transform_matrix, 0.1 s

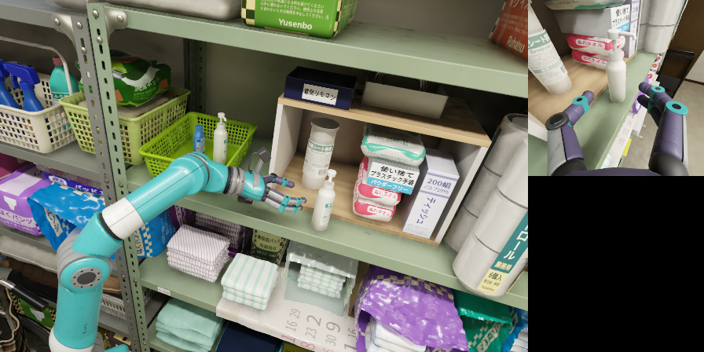R 13 -481 1484, -25 -93 -26, -97 26 0, 57, tips 0 -36 122, 10 35 123, -10 35 123. Camera -474 -115 1890, 74 -43 -52, -45 -89 10
matrix: -0.069 -0.966 -0.248 0.013 -0.249 0.257 -0.934 -0.481 0.966 -0.003 -0.258 1.484; gripper: 0.057; thumb: 0.000 -0.036 0.122; index: 0.010 0.035 0.123; middle: -0.010 0.035 0.123

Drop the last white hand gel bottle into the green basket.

matrix: -0.069 -0.966 -0.248 0.007 -0.249 0.257 -0.934 -0.504 0.966 -0.003 -0.258 1.477; gripper: 0.056
